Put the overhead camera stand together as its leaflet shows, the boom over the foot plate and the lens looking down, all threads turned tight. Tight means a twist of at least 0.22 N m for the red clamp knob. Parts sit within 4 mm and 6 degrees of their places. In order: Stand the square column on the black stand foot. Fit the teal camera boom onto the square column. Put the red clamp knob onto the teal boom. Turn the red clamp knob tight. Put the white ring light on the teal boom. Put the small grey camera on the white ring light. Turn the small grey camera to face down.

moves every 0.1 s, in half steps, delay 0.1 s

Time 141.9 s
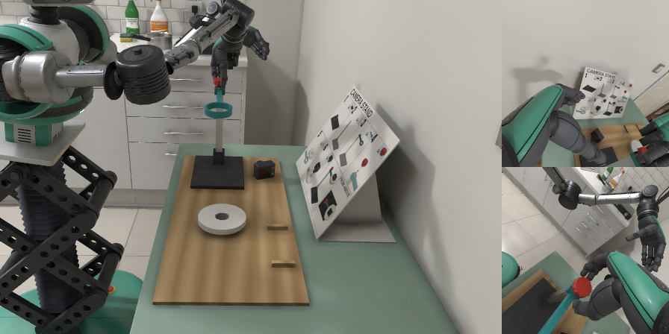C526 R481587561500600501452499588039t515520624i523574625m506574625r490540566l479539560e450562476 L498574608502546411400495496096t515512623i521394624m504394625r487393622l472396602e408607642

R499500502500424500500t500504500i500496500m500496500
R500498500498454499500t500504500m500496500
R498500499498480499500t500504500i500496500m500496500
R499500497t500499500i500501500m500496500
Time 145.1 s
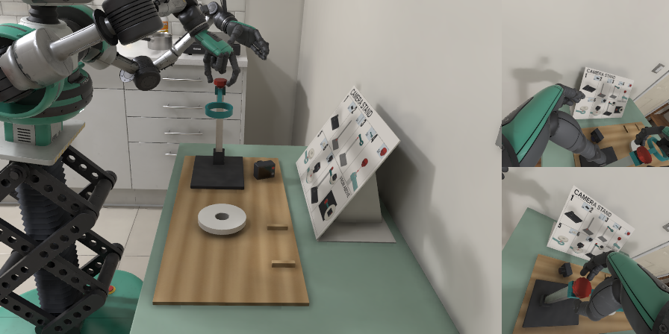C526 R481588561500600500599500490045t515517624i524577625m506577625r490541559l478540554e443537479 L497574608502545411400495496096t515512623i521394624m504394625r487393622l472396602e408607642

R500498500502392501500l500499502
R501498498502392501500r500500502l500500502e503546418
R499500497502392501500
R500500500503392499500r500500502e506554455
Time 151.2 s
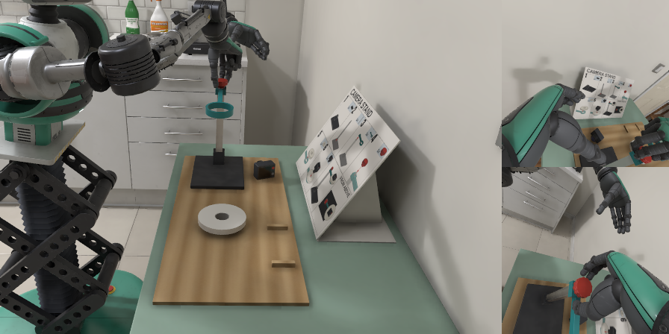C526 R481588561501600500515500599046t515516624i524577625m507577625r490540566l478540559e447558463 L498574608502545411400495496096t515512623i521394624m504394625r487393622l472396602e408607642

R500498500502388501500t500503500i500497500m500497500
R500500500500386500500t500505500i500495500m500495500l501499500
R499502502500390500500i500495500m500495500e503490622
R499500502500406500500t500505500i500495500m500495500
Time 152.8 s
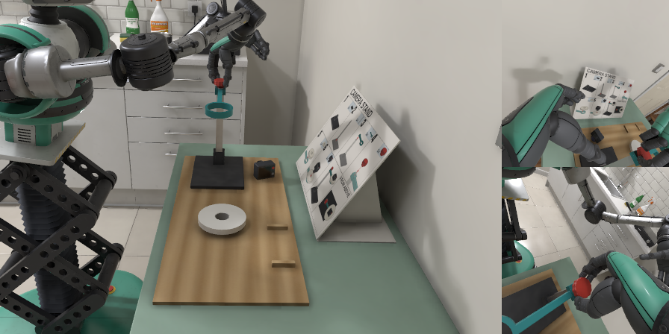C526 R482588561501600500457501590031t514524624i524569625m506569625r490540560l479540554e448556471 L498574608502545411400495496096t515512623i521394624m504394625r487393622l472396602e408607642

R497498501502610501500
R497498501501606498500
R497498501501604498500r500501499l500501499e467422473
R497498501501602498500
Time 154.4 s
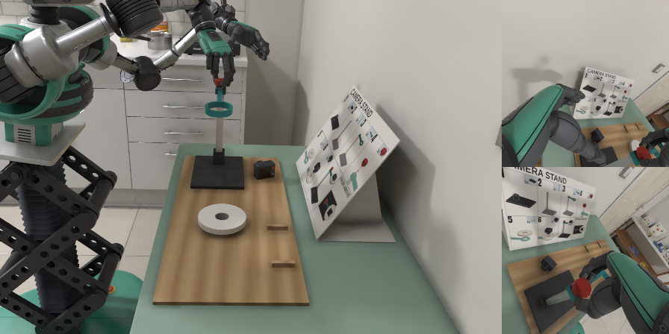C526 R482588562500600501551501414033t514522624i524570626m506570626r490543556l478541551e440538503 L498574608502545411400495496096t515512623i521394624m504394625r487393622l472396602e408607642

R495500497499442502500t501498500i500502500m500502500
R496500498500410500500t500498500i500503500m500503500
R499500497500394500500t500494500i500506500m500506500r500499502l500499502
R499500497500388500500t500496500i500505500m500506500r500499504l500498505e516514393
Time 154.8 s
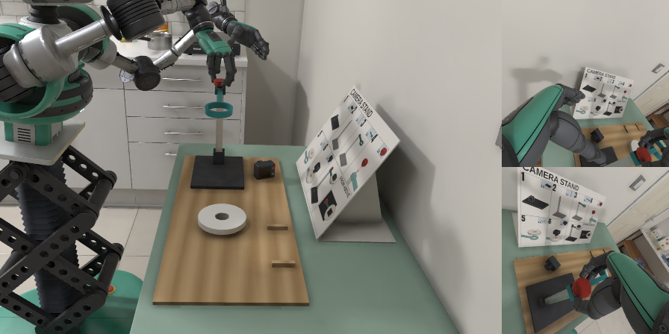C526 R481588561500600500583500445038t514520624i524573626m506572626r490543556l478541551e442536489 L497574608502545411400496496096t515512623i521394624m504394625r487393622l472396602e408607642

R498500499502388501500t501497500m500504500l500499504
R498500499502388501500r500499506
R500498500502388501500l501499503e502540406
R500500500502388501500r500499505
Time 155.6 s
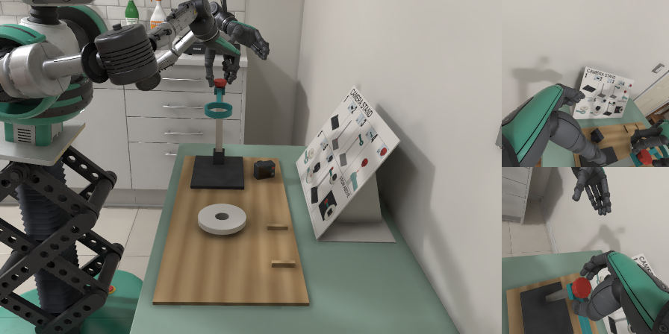C526 R481588561501600499559500581046t515516624i524577626m506577626r490540566l479539558e445551460 L497574608502545411400495496096t515512623i521394624m504394625r487393622l472396602e408607642

R502500501501392503500
R502500501502390501500
R499500502502388501500t500504500i500496500m500496500e518520586
R499500502502388501500t500505500i500494500m500495500
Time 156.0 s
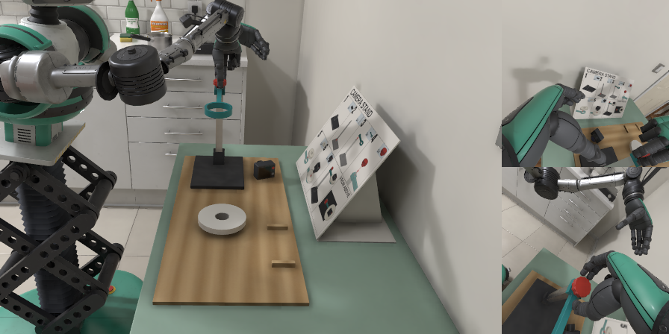C526 R481588561501600500485500599046t515516624i524577626m506577626r490540566l479539560e449562467 L497574608502546411400495496096t515512623i521394624m504394625r487393622l472396602e408607642

R499498502500392500500t500505500m500495500
R499500502500410500500t500505500i500494500m500495500
R498500499498434499500t500504500i500499500m500494500e488472587
R499500497498466499500t500504500
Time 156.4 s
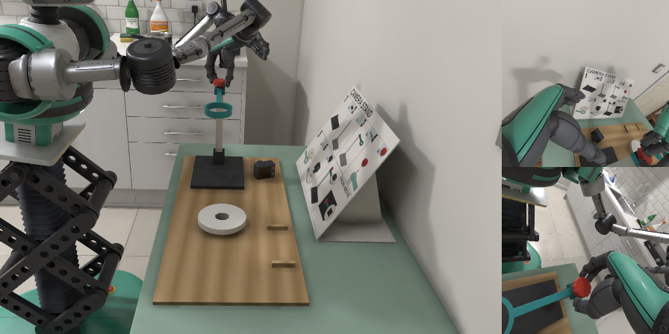C526 R481588561499600501418499557034t515522625i524571626m506571626r490540566l479539560e449560494 L497574608502545411400495496096t515512623i521394624m504394625r487393622l472396602e408607642

R499498497499488497500t500502499i500497499m500499499
Rt500509498i499493499m500497498r500500498l500501498
R501498498t500513497i499492498m500495497r500500497l501500497
R501498498m500494498
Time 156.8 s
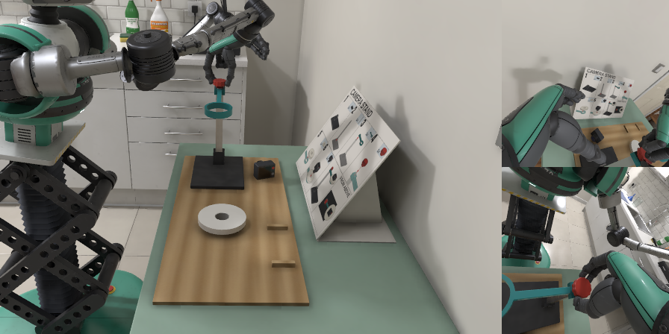C526 R481588561500600501412500548033t515523624i524570625m506570625r490540566l479539559e448559496 L497574608502545411400495496096t515512623i521394624m504394625r487393622l472396602e408607642

R501498498500508500500t501514497i499491498m500493498r500500497l501501497
R501498498500532500500r500500497l501500497
R501498498500558500500t502515496m500492497
R498498499500584500500t502516496i499491498r500500497l500500498e506510395
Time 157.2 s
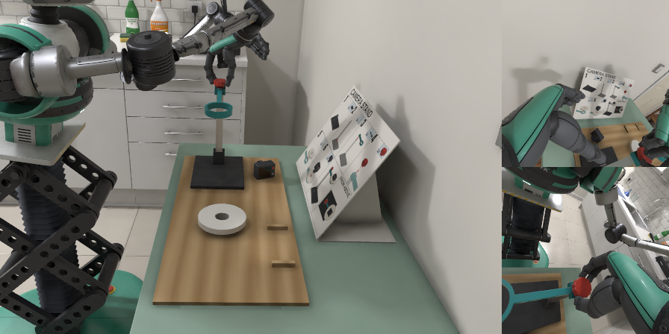C526 R482588561500600500421500561031t514524624i524570625m506570625r490540561l479540555e449560488 L497574608502545411400495496096t515512623i521394624m504394625r487393622l472396602e408607642

R498498499500602500500l500500498
R497498501502610501500t503516496m500492498r500500497e487490384
R497498501502612501500r500501497l500501498
R497498501500610500500
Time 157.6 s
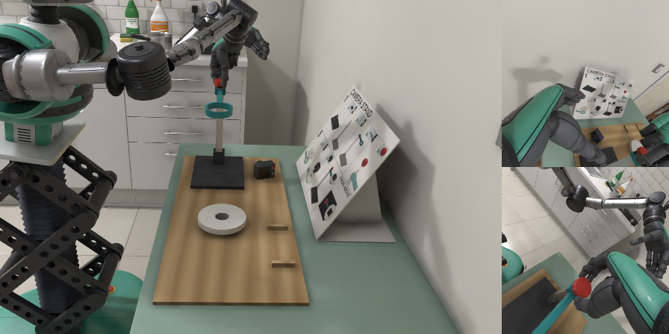C526 R481588561500600500481500598031t514524624i524570625m506569625r491540558l479539553e448558466 L498574608502545411400495496096t515512623i521394624m504394625r487393622l472396602e408607642

R497498501501608498500
R497498501501606498500r499501499l500501499e479436475
R497498501502606501500
R499498502502608501500e484428530
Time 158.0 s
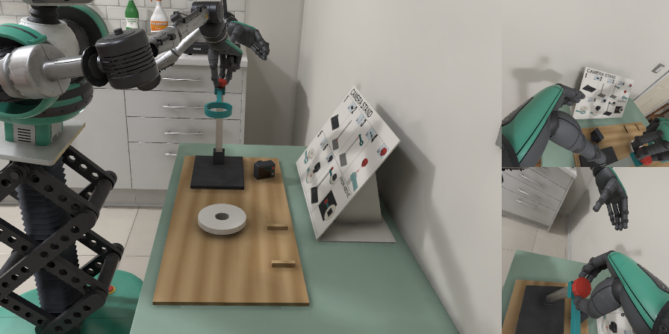C526 R481588561500600500548500588031t515524624i524570625m507569625r490541557l479541551e444550459 L497574608502545411400495496096t515512623i521394624m504394625r487393622l472396602e408607642

R498500504500610500500r500502499l500501500
R501498503498612499500
R501498503498612499500
R499498502500612500500e494468601
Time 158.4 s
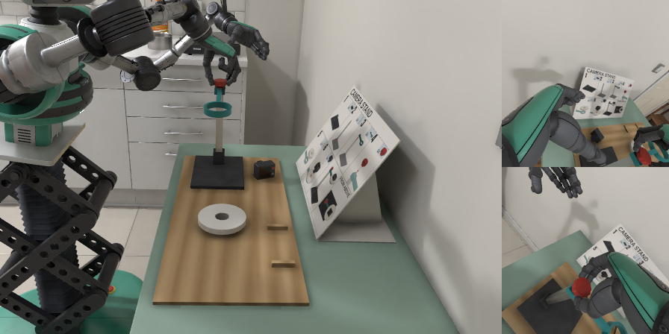C526 R481588561500600501598500519031t515524624i524570625m507569625r490543556l478542551e442535474 L497574608502545411400495496096t515512623i521394624m504394625r487393622l472396602e409607642

R499498502499612502500
R500498500499612502500
R498498499497608501500t502512497i499493499m499494498e500528602
R497498501497594501500t501504499i500498499m500498499
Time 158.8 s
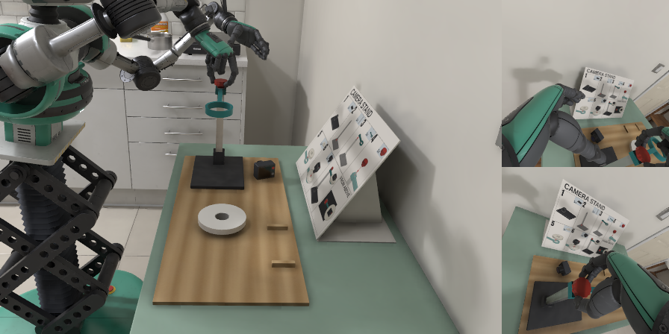C526 R481588561500600502587501450031t515524624i524570625m507569625r490543556l478542551e441534490 L497574608502545411400495496096t515512623i521394624m504394625r487393622l472396602e408607642

R497500501499568502500t500499500i500501500m500501500
R496500498499514502500t500499500
R496498498499460502500t500498500i500502500m500502500
R497498496500420500500t500498500i500502500m500502500e507480431
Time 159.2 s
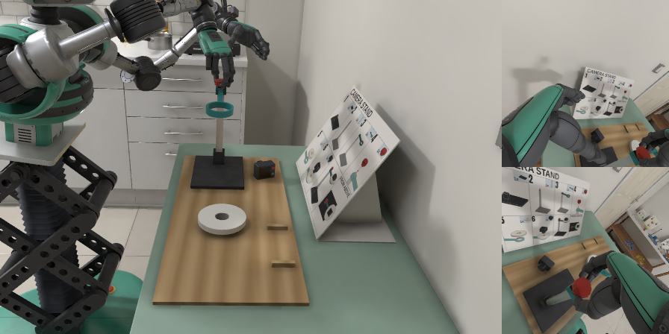C526 R481588562500600501557500418034t515522624i525571625m506571625r490543556l478542551e441538501 L498574608502545411400495496096t515512623i521394624m504394625r487393622l472396602e409607642

R499500497500400500500t500495500i500506500m500506500r500499501l500499501
R499500497500390500500m500506500r500499502l500500503
R498500499502388501500i499504500m500504500r500498506l500499504e506510390
R498500499502388501500r500499504l501498506
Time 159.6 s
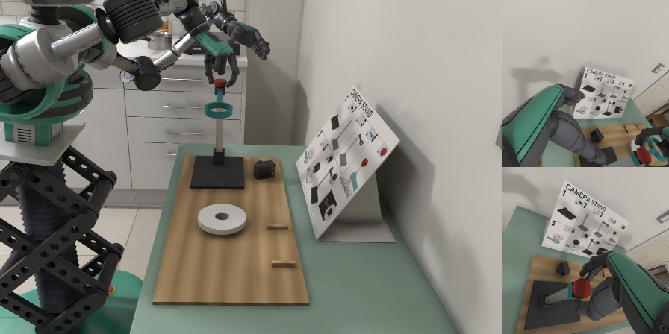C526 R481588561500600500596500471043t515518624i525576625m506576626r490542557l478542552e443536484 L497574608502545411400495496096t515512623i521394624m504394625r487393622l472396602e408607642

R498498499502388501500r500498506e501532408
R500500500500388500500r500499505l500499502
R500500500502388501500l500500502
R501500498502390501500
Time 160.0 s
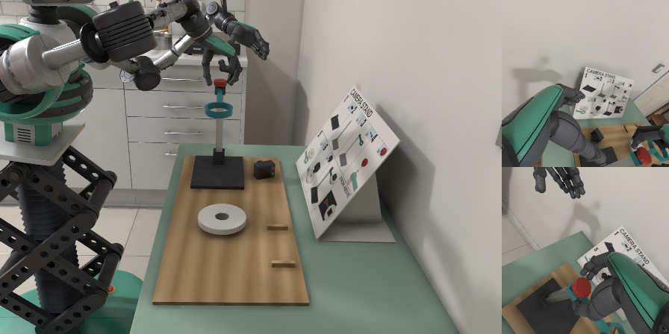C526 R481588561500600500586500550046t515517624i524577625m506577626r490540564l478540558e443542464 L497574608502545411400495496096t515512623i521394624m504394625r487393622l472396602e408607642

R504500497502392501500r500500501e510560481
R503500499502392501500
R502500501502392501500l501499501
R501500503502392501500
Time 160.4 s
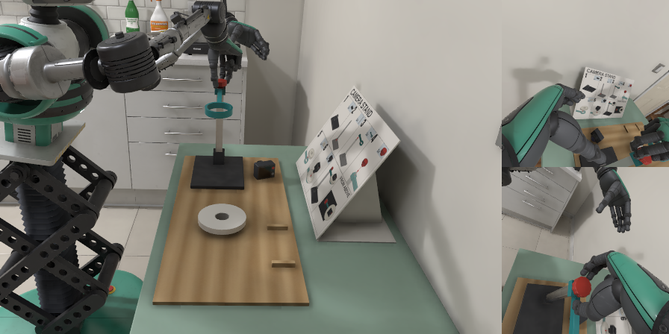C526 R481588561501600500515500599046t515517624i524577625m506577626r490540566l478540559e447558463 L497574608502546411400495496096t515512623i521394624m504394625r487393622l472396602e408607642

R502500501502390501500t500501500i500498500m500498500e518526582
R500500500502386501500t500505500i500495500m500495500
R499500502500388500500i500495500m500495500
R499500502500402500500i500495500m500495500
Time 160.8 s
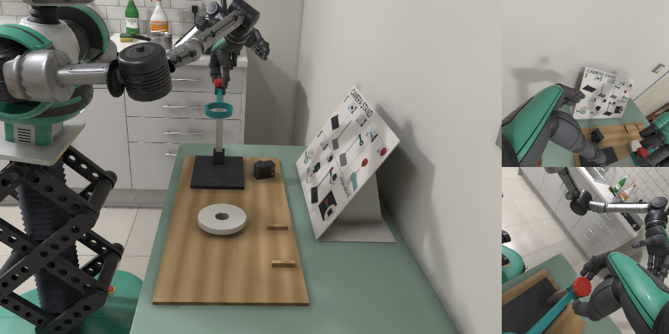C526 R482588561500600501439499580040t515519624i524574625m506574626r490540566l479539560e450561484 L498574608502546411400495496096t515512623i521394624m504394625r487393622l472396602e408607642

R497500501498422499500t500504500i500495500m500494500e484468603
R498498499499454497500i500495500m500497500
R499498497499482497500t500499500i500495500m500501500
Rt500504499i500497499m500497499
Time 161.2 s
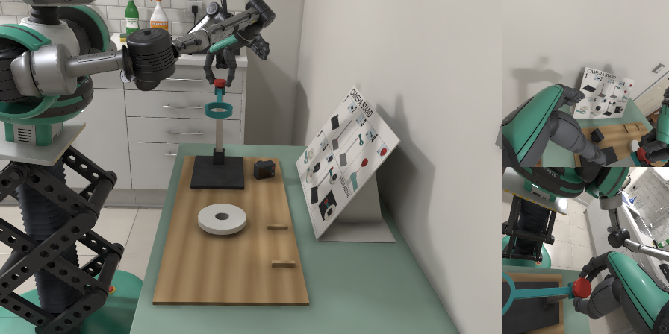C526 R481588561500600501410499543034t515521624i524570626m506570626r490540566l479539560e447557498 L497574608502545411400495496096t515512623i521394624m504394625r487393622l472396602e408607642

R501498498t501511498i499495499m500494498r500500498l500500498
Rt501516497i499494498m500492497r500500497
Ri499493498l501500497
Rt501515497i499492498m500491498r500500497l501501497
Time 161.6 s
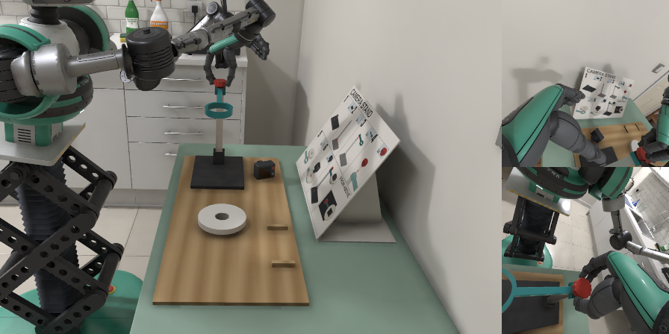C526 R481588561500600501410500543032t515523624i524569626m506569625r490540564l479539558e447557498 L497574608502545411400495496096t515512623i521394624m504394625r487393622l472396602e408607642

Ri499492498r500500497
Rt501516496r500500497l500500498
Rm499491497r500500497l500500498
Ri499491498l500500498
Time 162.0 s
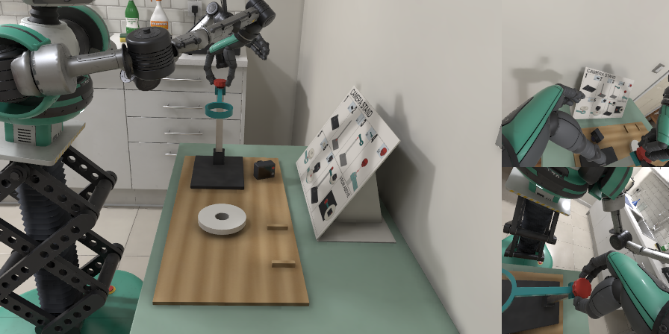C526 R481588561500600501410500543031t515523624i523569625m507569626r490540561l479539555e447557498 L497574608502545411400495496096t515512623i521394624m504394625r487393622l472396602e408607642

Rt501517496r500501497l500501498
Rl500501498
hold
R500498500500510500500r499501499l500501499
R500498500500536500500e509496448
R498498499500566500500
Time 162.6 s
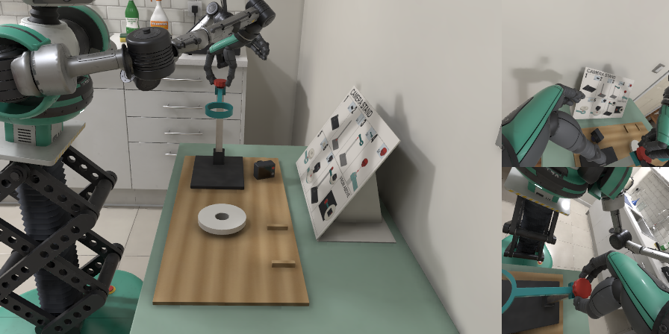C526 R481588561500600501411500545031t515523624i523569625m506569626r490541557l479541552e448557497 L497574608502545411400495496096t515512623i521394624m504394625r487393622l472396602e408607642

R499498497500592500500r500501499l500501499e507498379
R498498499500610500500
R498498499500618500500
R497498501502616501500e475460403
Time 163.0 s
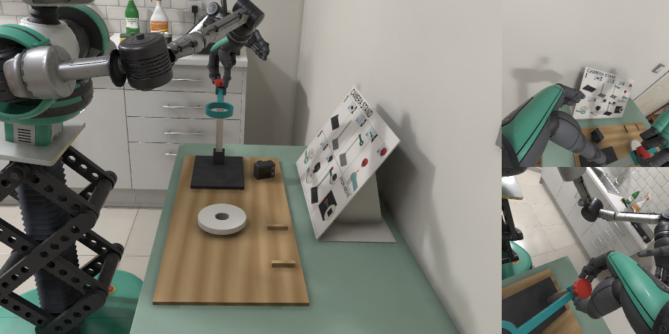C526 R481588561501600500453501588031t514523624i524568625m506569626r490542556l478542551e449557475 L498574608502545411400495496096t515512623i521394624m504394625r487393622l472396602e408608642

R497498501502610501500
R497498501502604501500
R497498501503602499500
R497498501501602498500e468414510
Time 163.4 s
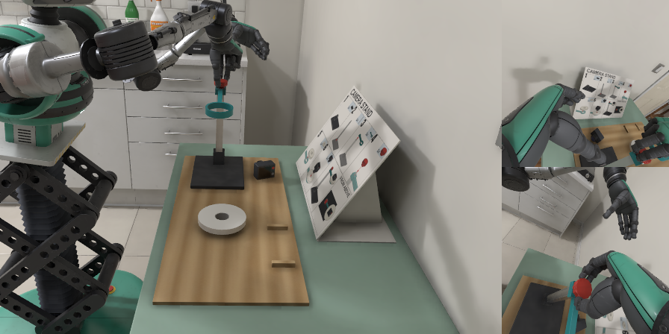C526 R481588561500600500539500592031t514523624i524568625m506569626r490542556l478542551e442543460 L497574608502545411400495496096t515512623i521394624m504394625r487393622l472396602e409608642

R497498501500606500500
R499498502500610500500
R502498501498612499500e478438584
R502498501497616501500
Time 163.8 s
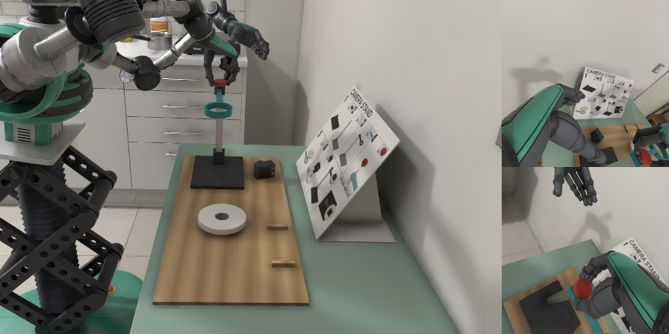C526 R480588561499600501588500548031t514523624i524568625m506569626r490542556l478542551e438531466 L497574608502545411400495496096t515512623i521394624m504394625r487393622l472396602e408607642

R502498501497618501500e483466613
R500498500498618499500
R499498502498618499500e512532606
R497498501497616501500i499493498r500501500e537584592
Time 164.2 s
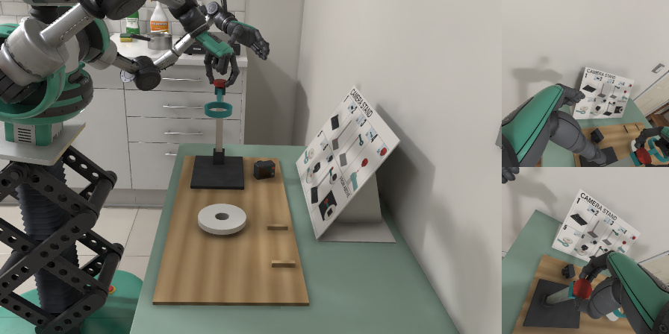C526 R481588562500600502594501467031t514523624i524568625m506569626r490542556l478542551e435523488 L498574608502545411400496496096t515512623i521394624m504394625r487393622l472396602e408607642

R499498497496604503500t501508498i500497499m500495498e535594580
R500500496496586503500t500499500i500501500m500499500r500499500
R497500496499540502500m500501500r500499500
R496498500500482500500t501499500i500502500m500502500
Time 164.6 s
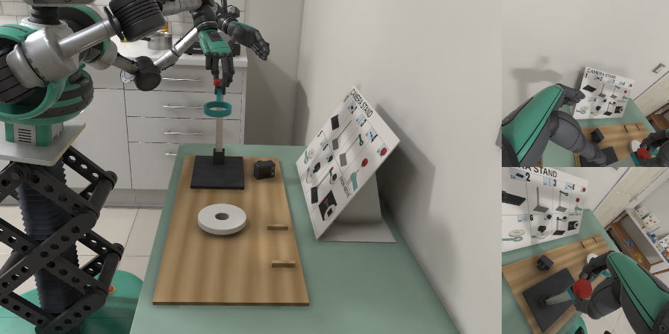C526 R482588561500600501547501411032t513522624i524569625m506570626r490543556l478542551e440539504 L498574608502545411400495496096t515512623i521394624m504394625r487393622l472396602e408608642

R496498498500432500500t501499500i500503500m500503500
R499498497500402500500t500497500i500504500m500503500
R499500497501388498500t500494500i500507500m500507500r500498502l500499501
R498500499501386498500t501496500i500505500m500505499r500499506l501498505
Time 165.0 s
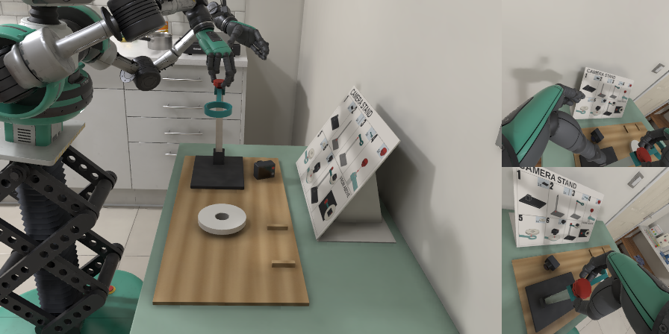C526 R481588561500600500582500443039t514519624i524573625m506573626r490542556l478542551e442536489 L497574608502545411400495496096t515512623i521394624m504394625r487393622l472396602e408607642

R498500499500386500500r500499505l500498504
R498500499502384501500i500501500r500500504l501498506
R499500497502384501500r500500502e504544403
R501500498502386501500r500500502l501499504
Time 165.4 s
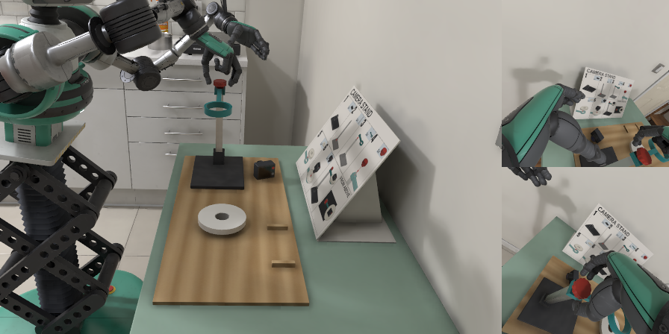C526 R481588561500600500597500524046t515516624i524577625m506578625r490540562l478539556e444542467 L497574608502545411400495496096t515512623i521394624m504394625r487393622l472396602e408607642

R501498498502388501500r500500502e502552440
R503500499502392501500r500500502
R503500499502394501500r500500502
R502502501502396501500r500500502
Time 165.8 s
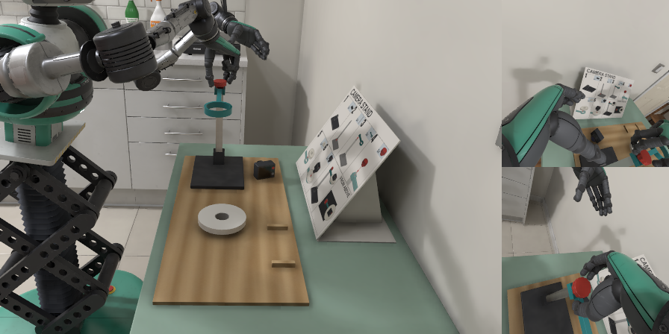C526 R481588561501600499550500587047t515516624i524577625m506578625r490540564l479539559e445554460 L497574608502545411400496496096t515512623i521394624m504394625r487393622l472396602e408607642

R502500501502394501500e517546536
R502500501502390501500
R500498500502386501500t500504500i500496500m500497500
R500502500500384500500t500505500i500495500m500495500
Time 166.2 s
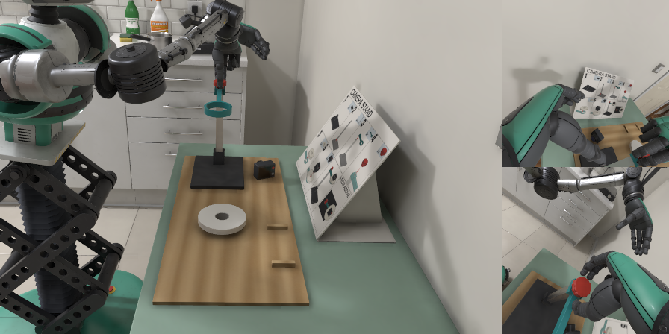C526 R481588561500600500485500599047t515516624i524577625m506578625r490540566l479539559e448560467 L498574608502546411400495496096t515512623i521394624m504394625r487393622l472396602e408607642

R499500502501390498500t500505500i500495500
R499500502500406500500t500504500i500495500m500496500e490474612
R498498499498432499500t500504500i500495500m500496500
R498498499498464499500t500504500i500495500m500496500e489476551
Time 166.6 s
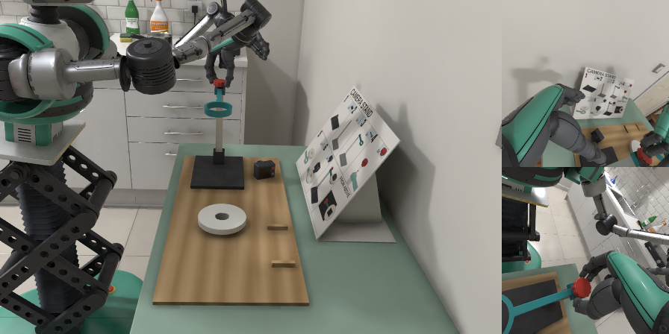C526 R481588561499600501420499560036t515521624i524572625m506573625r490540566l479539559e449560490 L498574608502545411400495496096t515512623i521394624m504394625r487393622l472396602e408607642

Rt500499500i499500500m500496500
Rt500502500i500499500m501500500
R501500498t500509498i499496499m500498499r500500499l500501499
R501500498501504498500t501516496i500492498m500495498r500500497l500500497
